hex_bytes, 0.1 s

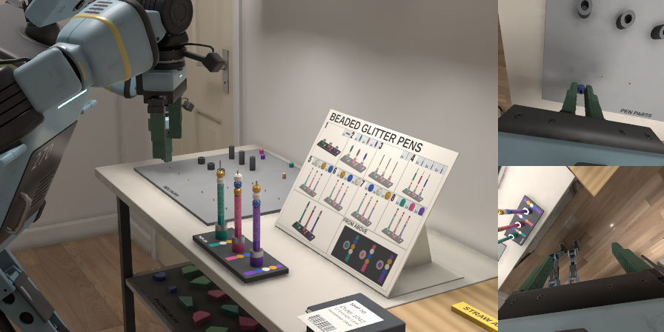R -133 321 1177, 0 100 0, -11 0 -99, 110. L -235 600 2033, 1 100 0, 48 0 -88, 15. Base. Camera 1454, 0 30 96, 100 0 0

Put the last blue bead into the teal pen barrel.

8008008008008008000007F791F79E800800800E2D800800800
